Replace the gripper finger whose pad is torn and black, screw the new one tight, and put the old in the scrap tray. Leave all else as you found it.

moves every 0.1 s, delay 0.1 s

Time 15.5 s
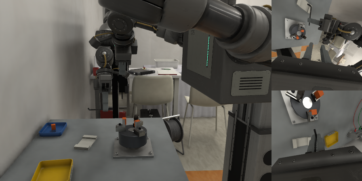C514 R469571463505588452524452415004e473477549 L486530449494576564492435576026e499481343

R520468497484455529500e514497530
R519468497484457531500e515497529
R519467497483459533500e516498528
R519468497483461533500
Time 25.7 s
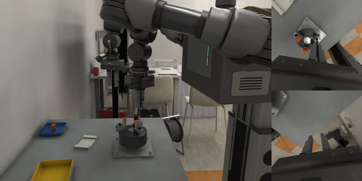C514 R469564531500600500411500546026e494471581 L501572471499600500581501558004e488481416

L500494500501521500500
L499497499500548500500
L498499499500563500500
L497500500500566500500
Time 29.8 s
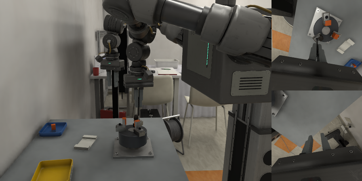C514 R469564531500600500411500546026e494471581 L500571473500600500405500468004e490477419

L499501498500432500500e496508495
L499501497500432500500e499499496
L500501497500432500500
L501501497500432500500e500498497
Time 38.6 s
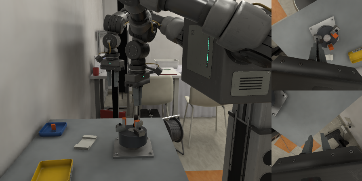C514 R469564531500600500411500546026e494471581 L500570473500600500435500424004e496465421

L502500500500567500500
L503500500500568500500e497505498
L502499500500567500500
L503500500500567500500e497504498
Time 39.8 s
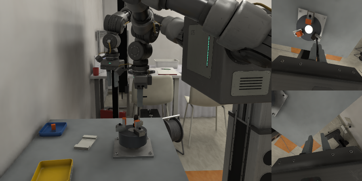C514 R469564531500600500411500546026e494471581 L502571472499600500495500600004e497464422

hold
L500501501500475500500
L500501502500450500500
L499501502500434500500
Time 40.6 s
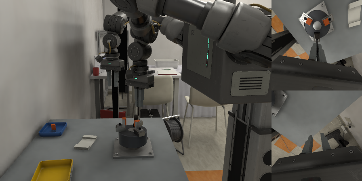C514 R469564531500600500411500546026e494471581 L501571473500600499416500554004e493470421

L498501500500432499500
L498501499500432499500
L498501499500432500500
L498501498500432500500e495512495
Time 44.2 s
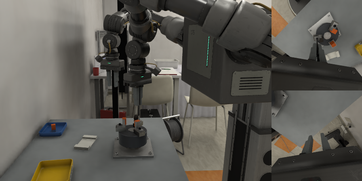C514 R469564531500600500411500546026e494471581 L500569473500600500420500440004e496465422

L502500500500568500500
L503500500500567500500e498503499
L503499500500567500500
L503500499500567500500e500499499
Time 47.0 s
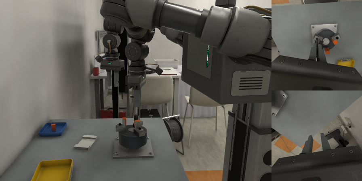C514 R469564531500600500411500546026e494471581 L499571472500600500488500401004e489480416

L502501498500433499500e501498500
L502501498500433499500e500499499
L502501498500432499500
L503501499500433500500e500500500
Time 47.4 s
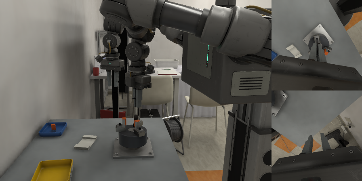C514 R469564531500600500411500546026e494471581 L500571471500600501570500429004e489478415

L503501500500432500500e500499500
L503501500500432499500
L503501501500432499500e500501501
L503500501500436499500e501498502
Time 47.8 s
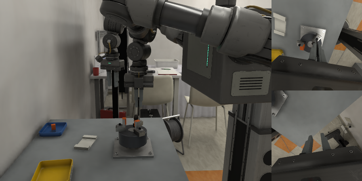C514 R470564531500600500411500546026e494471581 L501571471499600500600501510004e489479415

L502497501500458500500
L501495500500485500500
L500494500500521500500
L499497499501548500500e504488499
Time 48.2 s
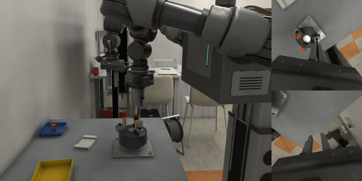C514 R469564531500600500411500546026e494471581 L501570471500600500577500563004e489478416

L498499499500563500500e502491498
L497500499500566500500
L497500500500567500500
L497500500500567500500
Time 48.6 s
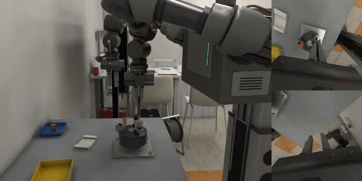C514 R469564531500600500411500546026e494471581 L501569471500600501600500496004e490475416

L498499501500567500500e507485505
L499499502500568500500
L499500502500568500500
L499500502501567500500
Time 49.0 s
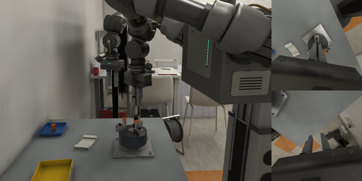C514 R469564531500600500411500546026e494471581 L500569471501600500559500419004e492470417

L499500502501567500500
L501500502501567500500e509486508
L501500502500567501500
L502499502500567501500e504495505
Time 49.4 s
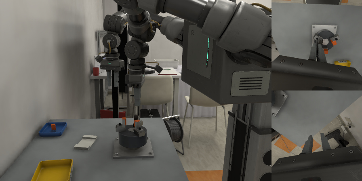C514 R469564531500600500411500546026e494471581 L499569472501600500474500403004e495466420

L502499502500567500500
L502500502500566499500e498504499
L501500500500567500500
L503500500501567500500e497504498
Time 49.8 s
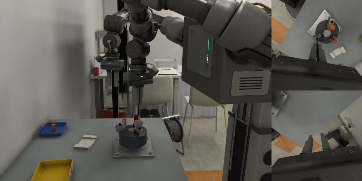C514 R469564531500600500411500546026e494471581 L500569473500600499409500459004e496464422

L503499499500567500500
L503500499500567500500e497504498
L502500498500567500500
L502500498500567500500e500499498
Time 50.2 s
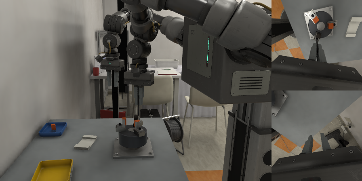C514 R469564531500600500411500546026e494471581 L501569473500600500411500546004e496464422

L501499498500567500500
L502501498500563500500e497503497
L501503498500542500500
L500506499500518500500
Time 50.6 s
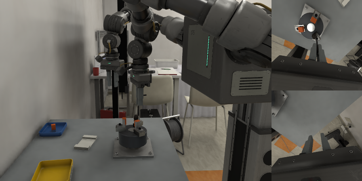C514 R469564531500600500411500546026e494471581 L502569472500600500479500598004e496464421

L499505500500504500500
hold
hold
L500501501500478500500
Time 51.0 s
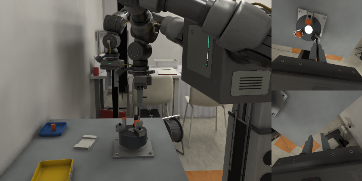C514 R469564531500600500411500546026e494471581 L502571472500600500496500600004e495466421

L500501501500456500500
L499501502500442500500
L499501502501441500500
L499501501501440500500
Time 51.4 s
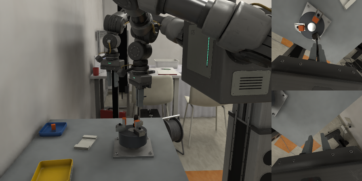C514 R469564531500600500411500546026e494471581 L501571473499600499453500588004e494468421

L499500501501444500500
L499497501500461499500
L500495500500486499500
L501494500500518500500
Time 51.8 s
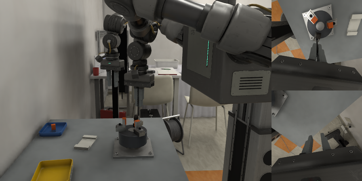C514 R469564531500600500411500546026e494471581 L501571473500600500407500537004e492473419

L502497499501542501500
L502499498500555500500
L501500498500558500500
L501500498500558500500
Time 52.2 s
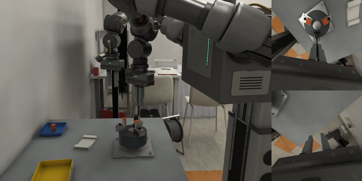C514 R470564531500600500411500546026e494471581 L501569473500600500431500572004e493470419

L501500498500556500500
L501503498500538500500
L500505499
L500505500500503500500
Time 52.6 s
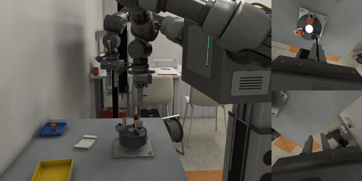C514 R469564531500600500411500546026e494471581 L502569472500600500493500600004e495466420

hold
hold
hold
L500501501500476500500
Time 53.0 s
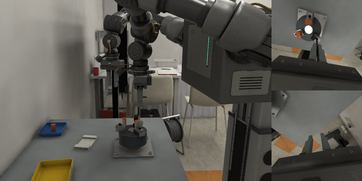C514 R469564531500600500411500546026e494471581 L502571472500600500496500600004e495467421

L500501502500452500500
L499501502500437500500
L499501502501435500500
L498501501501435500500
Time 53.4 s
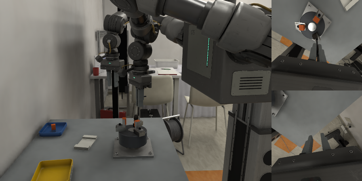C514 R469564531500600500411500546026e494471581 L501571473499600499449500586004e493470421

L498501501501435500500e494512495
L498501500501435500500
L498501500500434500500
L498501500500434500500
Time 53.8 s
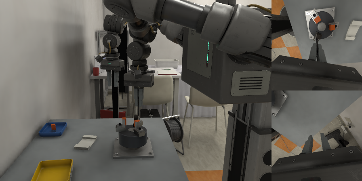C514 R469564531500600500411500546026e494471581 L501571473500600500402500517004e491474419

L498501499500435499500
L498501498501435500500e497507496
L499501498500434500500e499500497
L499501498500434500500
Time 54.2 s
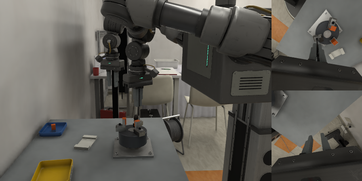C514 R469564531500600500411500546026e494471581 L500571473500600500423500437004e489479417

L500501498500435500500e499500497
L500501497500435500500e499499496
L500501497500434499500
L501501498500434499500e500500499
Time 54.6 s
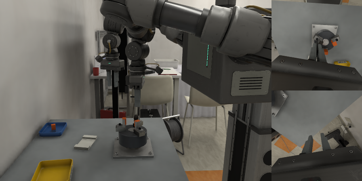C514 R469564531500600500411500546026e494471581 L499571472500600500498500400004e489479416

L502501498500435499500e500499499
L502501498500435500500
L503501499500435500500e500499500
L503501499500435499500e501498501
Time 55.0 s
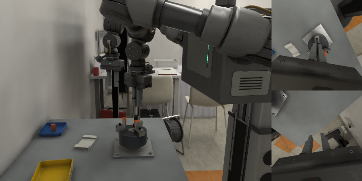C514 R469564531500600500411500546026e494471581 L500571471500600501575501434004e488479415

L503501500500435499500
L503501500500435499500e501499501
L503501501500435500500
L502501501500435500500e500502502
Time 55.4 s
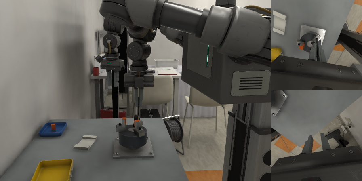C514 R469564531500600500411500546026e494471581 L501570471500600500599500514004e489479415

L502501501500439500500
L501501501501459499500
hold
L500501500500496500500
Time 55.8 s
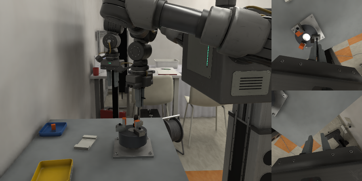C514 R469564531500600500411500546026e494471581 L501571471500600500562500578004e488480416

hold
hold
hold
L500495500
